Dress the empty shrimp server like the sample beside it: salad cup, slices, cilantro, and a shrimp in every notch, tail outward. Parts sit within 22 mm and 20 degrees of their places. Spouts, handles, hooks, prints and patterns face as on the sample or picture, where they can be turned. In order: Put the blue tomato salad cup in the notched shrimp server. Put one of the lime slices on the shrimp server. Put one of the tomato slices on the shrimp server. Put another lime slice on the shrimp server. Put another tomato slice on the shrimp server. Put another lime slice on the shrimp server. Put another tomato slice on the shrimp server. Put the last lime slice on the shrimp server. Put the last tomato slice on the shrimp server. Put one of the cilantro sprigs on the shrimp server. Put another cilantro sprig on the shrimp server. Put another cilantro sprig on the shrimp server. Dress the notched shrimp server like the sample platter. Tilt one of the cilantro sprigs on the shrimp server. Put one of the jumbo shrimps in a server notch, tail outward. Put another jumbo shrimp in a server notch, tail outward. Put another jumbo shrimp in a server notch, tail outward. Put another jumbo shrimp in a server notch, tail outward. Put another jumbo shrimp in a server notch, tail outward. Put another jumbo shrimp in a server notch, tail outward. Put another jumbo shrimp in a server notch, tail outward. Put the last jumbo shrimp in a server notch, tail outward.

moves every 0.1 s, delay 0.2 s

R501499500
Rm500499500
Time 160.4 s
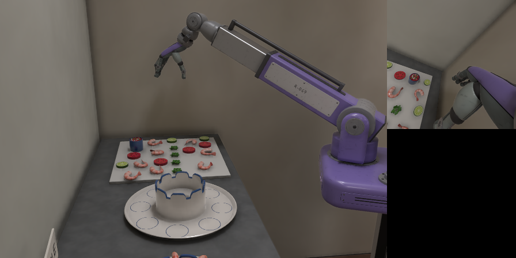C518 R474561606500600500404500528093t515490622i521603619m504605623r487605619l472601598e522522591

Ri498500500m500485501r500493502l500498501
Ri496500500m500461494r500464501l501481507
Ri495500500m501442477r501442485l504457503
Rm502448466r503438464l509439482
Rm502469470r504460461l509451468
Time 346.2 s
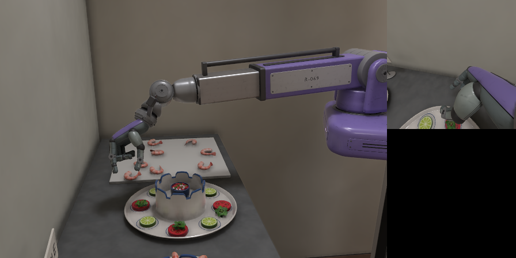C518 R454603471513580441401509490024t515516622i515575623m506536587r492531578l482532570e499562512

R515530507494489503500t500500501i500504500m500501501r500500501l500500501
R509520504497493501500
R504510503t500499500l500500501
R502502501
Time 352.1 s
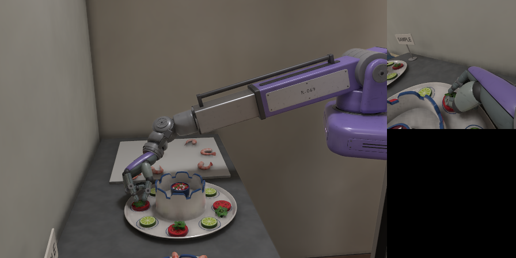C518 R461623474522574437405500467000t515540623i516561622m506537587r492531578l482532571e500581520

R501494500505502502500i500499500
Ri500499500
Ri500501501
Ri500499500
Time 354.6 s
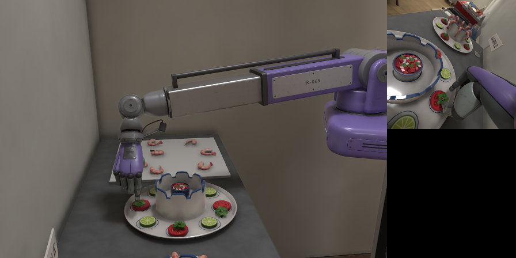C518 R459617471499599516504516401013t515525622i515570623m506536587r492531578l482532571e480561497

Ri500501500
Rt500494501i501508500m499504508
Rt500482502i503520499m498520525
Rt500472500i506528497m499542534
Rt500474499i506525496m501561527
Rt500481498i506516497m502544514
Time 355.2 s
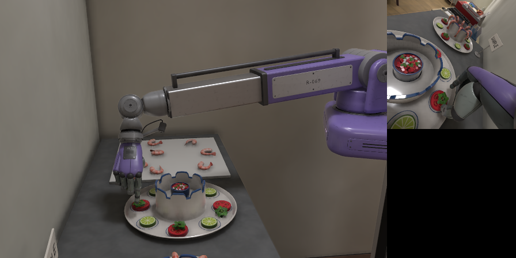C518 R459618471500599516503516401047t515509624i518588623m505554610r492531578l482532571e480561497

Rm501528502
Rt500495499m500512499
Rm500507499
Rt500502500i500497501m500498499
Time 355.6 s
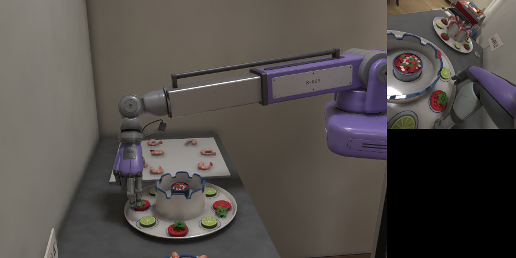C518 R459618471500599516503516401093t515491622i523603619m506602624r492531578l482532571e480561497

Rt500506500i500494502m500493500
Rt500509500i500491503m500489500
Rt500511500i500490503m500489500
Rt500511500i500490502m500489500
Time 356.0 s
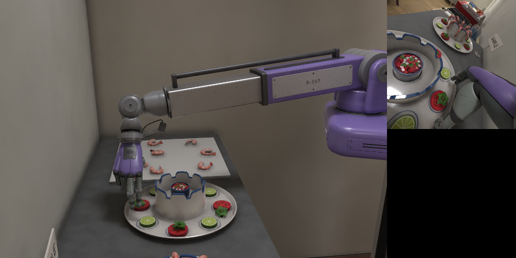C518 R459618471500599516503516401087t515496622i523598621m506597623r492531578l482532571e480561497

Rt500511500i500490501m500489500
Rt500510500i500489501m500489500
Rt500508500i500494500m500495500
Rt500507500i500495500m500495500
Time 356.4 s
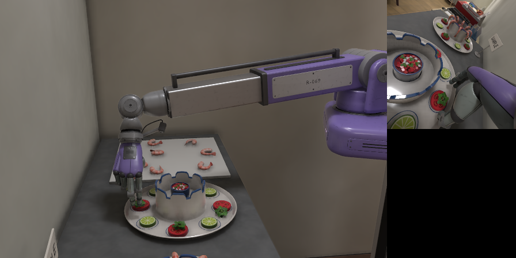C518 R459618471500599516503516401058t515510622i523583623m506582623r492531578l482532571e480561497

Rt500506500
Rt500501500i501500500m500499500
Rt500500499i500497500m500496499r500500498l501500499
Rt500497500i500498500m500499500r500500499l501500500
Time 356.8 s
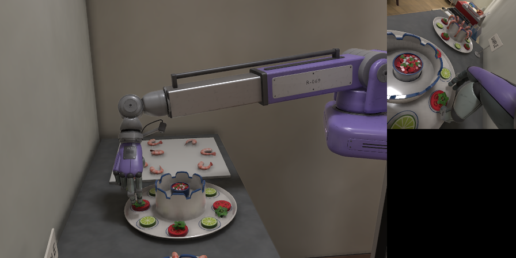C518 R459618471500599516503516401049t515516622i524581623m506579623r492531578l482532571e480561497

Rt500502500i500497500
Rt500503500m500498500
Rt499500500m501500500
Rt500499500
Rt500501500m500501500
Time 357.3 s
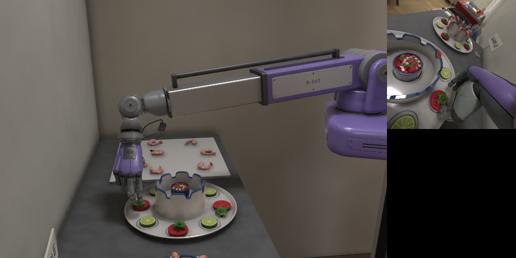C518 R459618471500599516503516401046t515516622i524578623m506577623r492531578l482532570e480561497

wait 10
R501502501
R501511501
R501518501
R501519501
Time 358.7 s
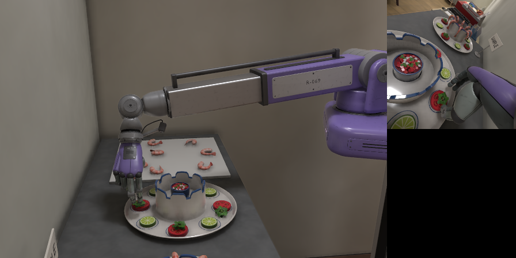C518 R459618471500599516503516401045t515517622i524578623m506577623r492531578l482532570e480562497

R502514500
R502507497
R501501494
R501499493
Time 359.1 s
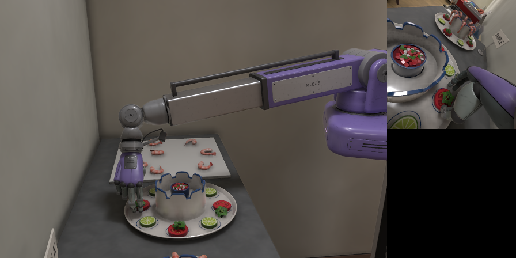C518 R460625471500599516503516401045t515517622i524578623m506577623r492531578l482532570e480568497

R502498493
R502498493
R502498495
hold
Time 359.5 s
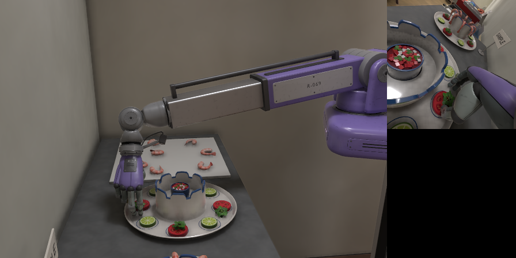C518 R460626468500599516503516401045t515517622i524578623m506577623r492531578l482532570e480568494

R501499500
hold
hold
hold
R500498504503500500500t500502500i500497500m500497500
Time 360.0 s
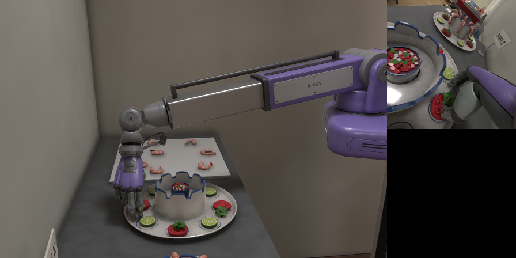C518 R460626467500599516503516401045t515517622i524578623m506577623r492531578l482532570e480568493

R500498507505500500500t500504500i500495500m500495500
R500498506504500500500t500504500i500495500m500495500
Rt500504500i500494500m500495500
Rt500504500m500496500
Rt500504500
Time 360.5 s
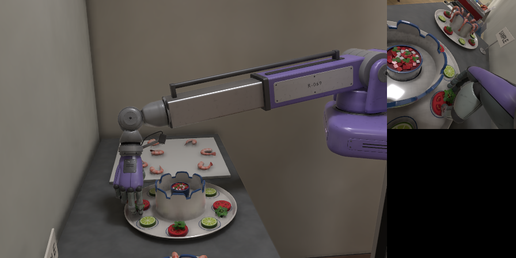C518 R460625469500598520503520402037t515521622i524573623m506573623r492531578l482532570e479567493

Rt500501500m500499500
Rt500501500i500498500m500499500r500500498l500500499
R501499501498500500500t500502500i500496500m500497500r499500500l500500501
R501498502495500500500t500505500m500496500
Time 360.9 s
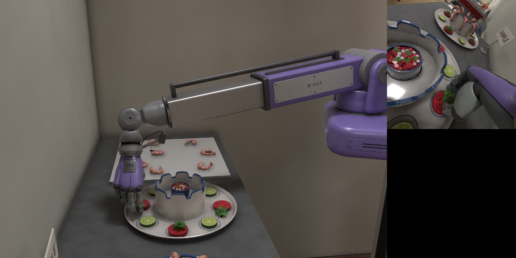C518 R460625469500598521503521402030t515524622i524569623m506570623r492531578l482532570e479567493

R501497504491500500500t500501500i500499500m500499500r500500501
R501496504489500500500t500503500i500498500m500499500r500500499l501500499
R501496504489500500500i500498500m500499500r500499497l501500498
R501497503491500500500t499503500i500499500r500500499l501501500
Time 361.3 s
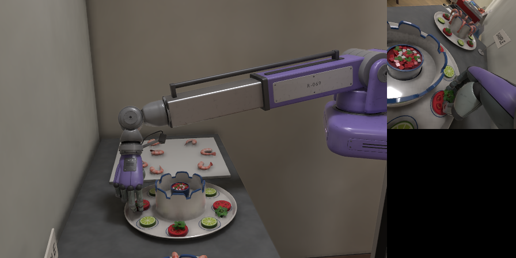C518 R460625470500599511503511401025t515527622i524566623m506567623r491531578l482532571e480568498

R501498503494500500500t500503499i500499499l501500500
R501499502m500498499r500500499l501500500
Rr500499497l501500499
Rm500499500l501500498
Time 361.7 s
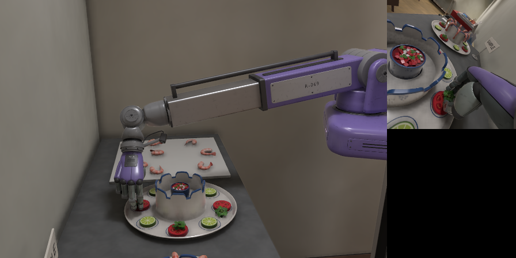C518 R459624470500600502503502400020t515530621i524564622m506565623r491531577l482532569e480569502

hold
R501499501499500500500t500499501i500503501r500501502l500501503
R501498502495500500500t500503501i500500501m500498500
R501498504490500500500i500498500
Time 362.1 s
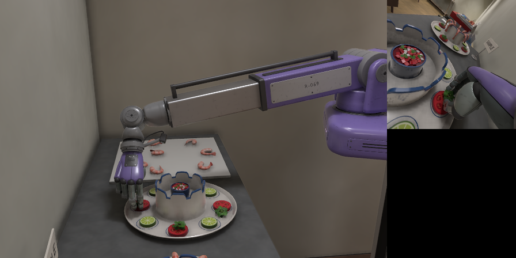C518 R460624470500600502503502400019t515530621i524564622m506564623r492530575l482532567e480569502

R501497505486500500500t500502500i500499500l500500501
R501497505483500500500t500502499i500498500m500498500r500499498l501500499
R500497505483500500500i500501500m500501500r500499500l501500500
R501498505484500499500t500502500i500499500m501500500r500499498l501500499
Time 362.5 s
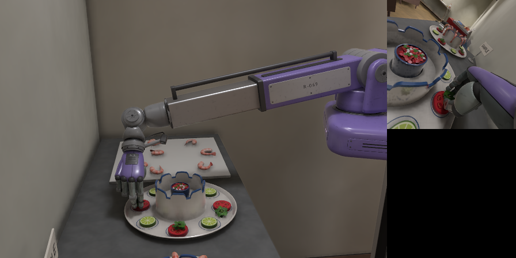C518 R460624471500599485503485401016t516533622i524564623m506562623r492531578l482532570e480573510

R501498505487500499500r500500498l501500499
R501498503490500500500m500499500r500500497l501500498
R501498502494500500500t500501500i500499500
Rm499499500r500499498
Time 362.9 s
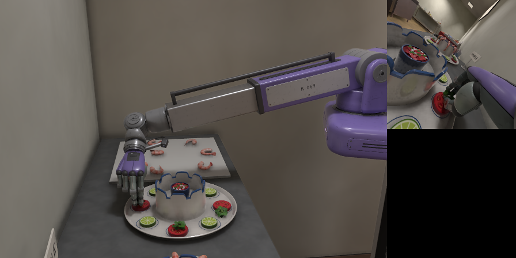C518 R459623472501594467503467406014t516534622i524563623m507562623r492531576l482532568e479579517

Rm500499500
hold
Rt499500500l500500501
hold
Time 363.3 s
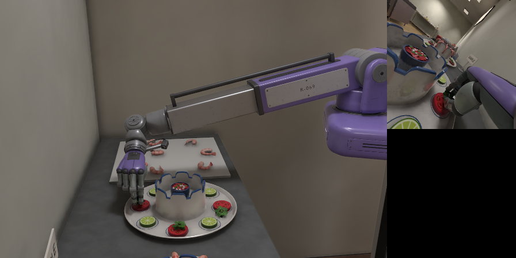C518 R460623472501594465503465406012t516535622i524563623m506561623r492530575l482532567e479580518

Rr499500500
Rt500499500
R502499500r500501501
Rl501500501
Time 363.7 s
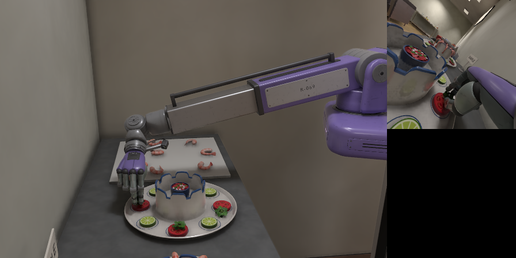C518 R460623472501594465503465406012t515535622i524563623m506561623r491530575l482532568e479580518

hold
hold
R501498503503500500500m500501500
R500498505507500500500t500497500i500502500m500503500l500501501
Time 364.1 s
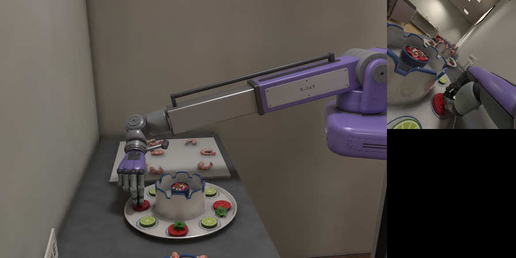C518 R460623472501594465503465406013t515534622i524563623m506561623r492531577l482532569e479580518

R500498506508500501500t500492500i500507500m500508500r500500501l500501502
R501498507507500501500t500489500i500511500m500511500
R501498507506500500500t500491500
R501498506505500500500i500504499
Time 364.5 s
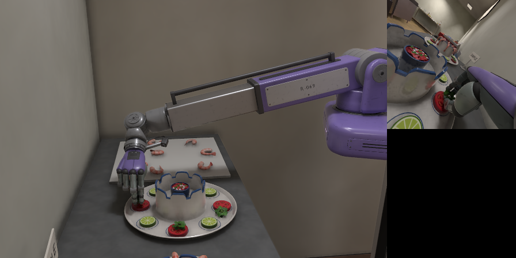C518 R460623474501596472503472404022t515529622i524567623m506566623r492531577l482532570e479577517

R501499506504500500500
R501499506503500500500
R501499506503500500500
R501498504
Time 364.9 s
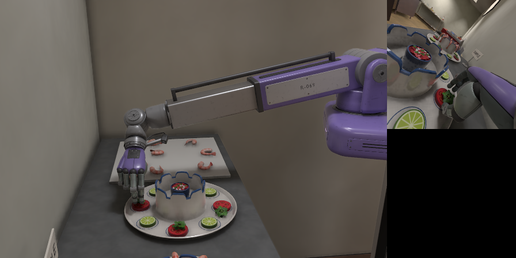C518 R460623476501598479503479402036t515522622i524573623m506573623r492531578l482532570e479575517

R501496503502500501500
R501493502
R501487501500500500500
R501482500
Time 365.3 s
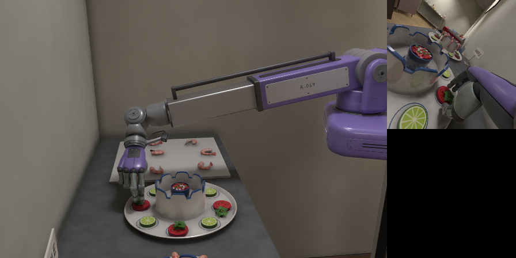C518 R459622478500598482503482402036t515522622i524573623m506573623r492531578l482532570e480573517

R501480500
R501483500
R501489501
hold
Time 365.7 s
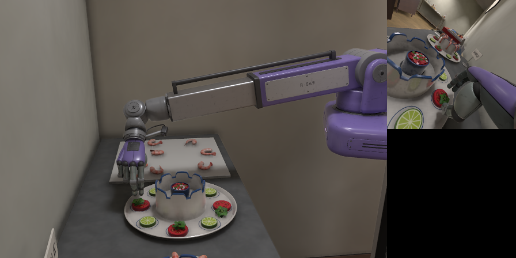C518 R460616477501598481503481402036t515522622i524573623m506573623r492531578l482532570e480567517

hold
hold
hold
R499504496505500501500t500496500i500504500m500504500
R496510491510500501500t500495500i500505500m500505500
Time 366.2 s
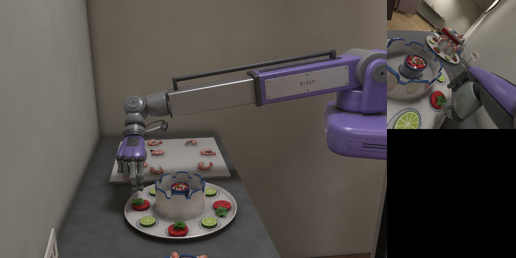C518 R459615478501598481503481402036t515522622i524573623m506573623r492531578l482532570e480567517

R495515489514500501500m500504500
R497518491513500500500
R499517495509500500500
R500513497
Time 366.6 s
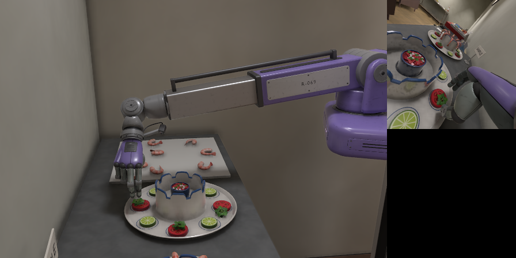C518 R458619475500600495503494400045t515518622i524577623m506578623r492531578l482532570e478567508

R502507498
R503503496
R503500493502500501500
R502500492505500501500
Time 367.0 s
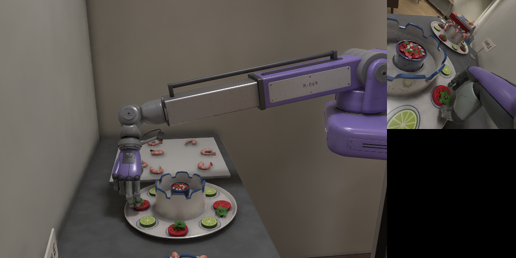C518 R458624473500600500503500400045t515517622i524578623m506578623r492531578l482532570e478570505

R502500491507500501500
R503500491508500500500
R503500492508500500500
R503501492508500500500
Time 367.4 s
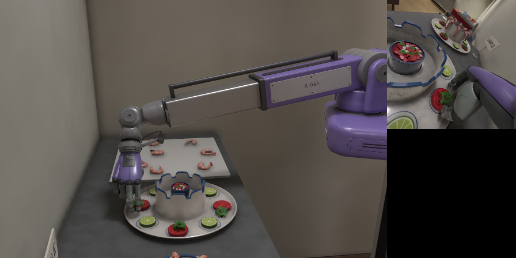C518 R458625470500600507503507400045t515517622i524578623m506578623r492531578l482532570e478568499

R502500492
R502499493
R502499496
R502499499
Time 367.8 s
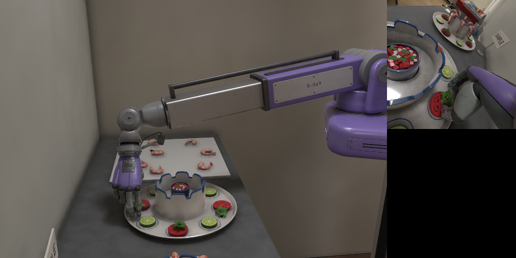C518 R459625467500599515503515401045t515517622i524578623m506578623r492531578l482532570e479568493

hold
hold
hold
hold
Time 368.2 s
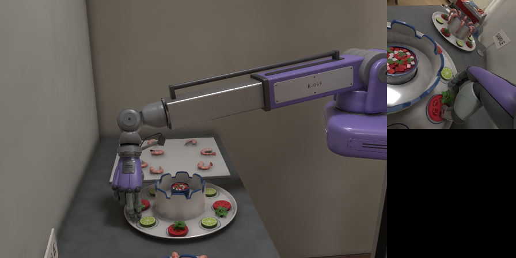C518 R459626466500599515503515401045t515517622i524578623m506578623r492531578l482532570e479568493

hold
R502498504503500500500t500505500i500497500m500497500
R503498506506500501500t500506500i500495500m500495500
R503498506
Rt500504500i500497500m500495500
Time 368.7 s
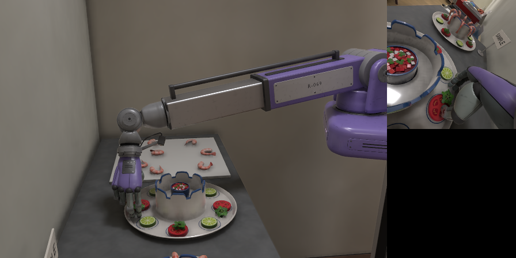C518 R459625468499598519503519402040t515521622i524575623m506575623r492531578l482532570e479567492

Rt500503500i500497500m500496500
hold
Rt500502500i500497500m500498500
R501499501498500500500t500504500i500497500m500496500
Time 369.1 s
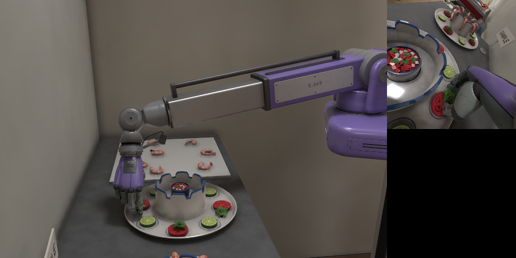C518 R460625468499598521503521402031t515525622i524571623m506570623r492531578l482532570e480567492

R501498502495500499500t500504500m500495500
R501497503491500499500t500499500i500497500m500499500
R501496504489500500500t500498500i500497500m500502500
R501497504489500500500t500501500i500501500m500499500
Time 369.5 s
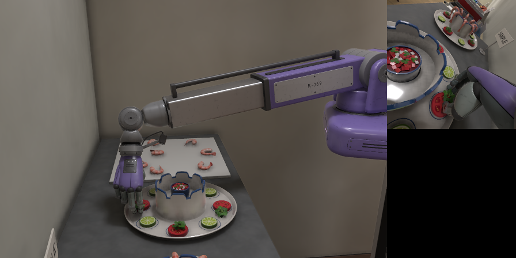C518 R460625469500599516503516401025t515528622i524568623m506566623r492531578l482532570e480567495

R501497504491500500500t500504499r500500498l501500499
R501498502494500500500t500502500i500501500m500499500r499500500l500500501
Rt500501500
R501499501t500501500m500499500r500499499l501500500
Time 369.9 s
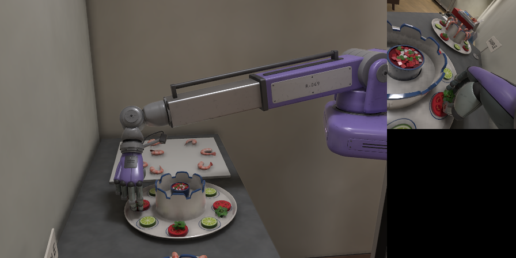C518 R460624469500600502503502400024t515528622i524568623m506566623r492531577l482532570e480569501

Rt500501500i500501500r501500500l501500501
Ri500498500
R501499501499500500500t500502500i500501500r500500499l501500500
R501498502495500500500i500499500m500497500r499500500
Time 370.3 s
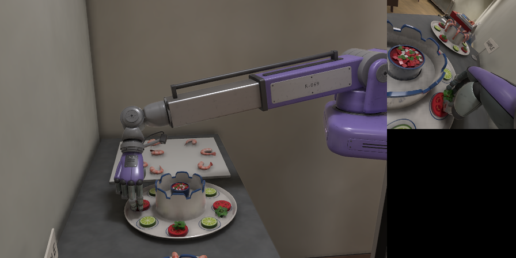C518 R460624469500600502503502400023t515529622i524568623m506565623r492531578l482532570e480569501

R501498503490500500500t500504500i500497500l500501500
R501497504486500500500
R501497504483500499500i500497500
R501497504483500499500i499500500m500499500
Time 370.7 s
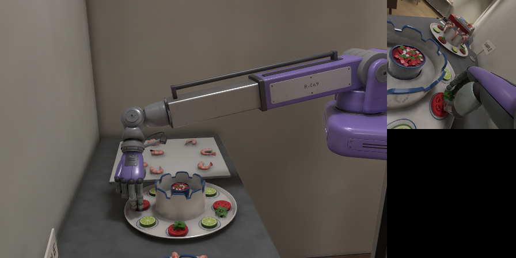C518 R460624470500600493503493400018t515532622i524566623m506563623r491531578l482532570e480572506

R501498504484500500500t500501500i500501500r500499498l501500499
R501498503486500500500i500500501r500500499l501500501
R501497503489500500500
Rt500502500m500499500r500500499l501500500
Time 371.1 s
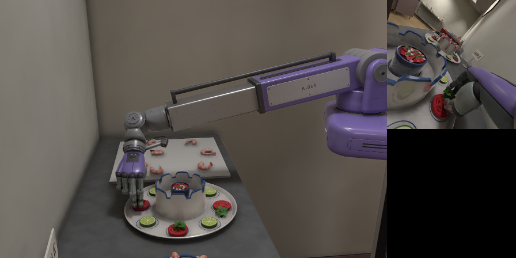C518 R460623470501596472503472404015t515533622i523565623m506562623r491531578l482532570e479578515

Rt500499500i500497500m500501500r500500499l500500501
Rm500501500r500500499
Rm500501500l500500501
hold
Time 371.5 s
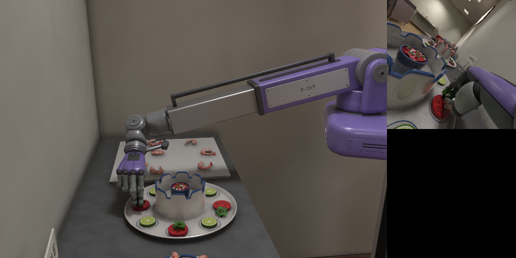C518 R460623470501594465503465406014t515533622i524563623m506562623r491531578l482532570e479580516

hold
hold
hold
hold
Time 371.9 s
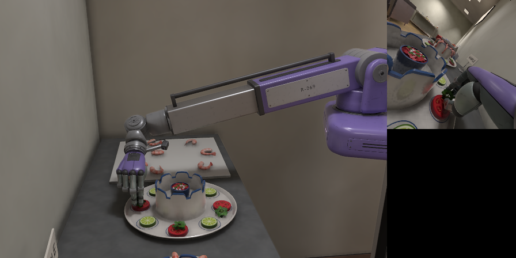C518 R460623470501594465503465406015t515533622i524562623m506562623r491532578l481532570e479580516

hold
hold
hold
R500499501
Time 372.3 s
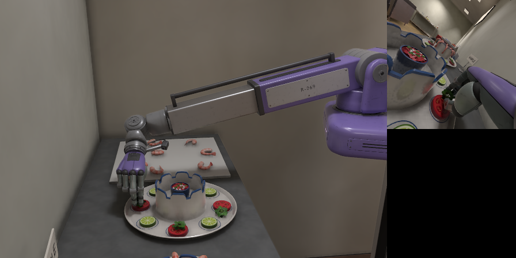C518 R460623470501594465503465406015t515533622i524562623m506562623r491532578l481532570e479580516

hold
hold
R501499500
hold
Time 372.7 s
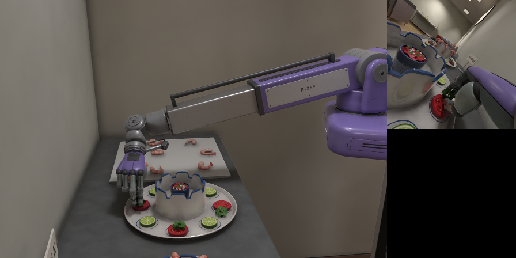C518 R459623470501594465503465406015t515533622i524562623m506562623r491532578l481532570e479580516

hold
R502499503501500500500
R502498506502500500500
R501498507503500500500
R501498507
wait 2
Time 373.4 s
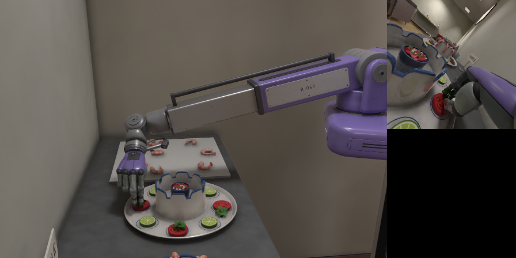C518 R460623472501595468503468405015t515533622i524562623m506562623r491532578l481532570e479579517

hold
hold
R501499501
hold
